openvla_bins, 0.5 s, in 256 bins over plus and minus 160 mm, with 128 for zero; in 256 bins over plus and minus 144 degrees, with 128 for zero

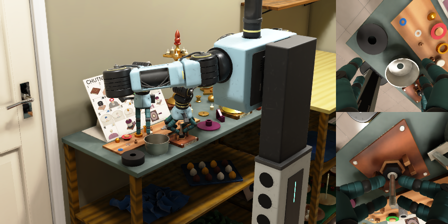R 51 84 2139, -5 82 58, -97 9 -21, 17, tips 19 -16 109, 19 16 109, -19 16 109, -19 -16 109. L -98 51 1965, 0 93 37, -7 -36 93, 101, tips 18 59 131, 19 -59 131, -19 -59 131, -19 59 131. Base. Camera 887, -1 -93 -36

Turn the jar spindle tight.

127 131 129 128 128 128 15 128 132 128 128 124 128 128 124 128 128 132 128 128 128 128 128 128 128 232 128 128 128 128 128 128 128 128 128 128 128 128 128 128 128
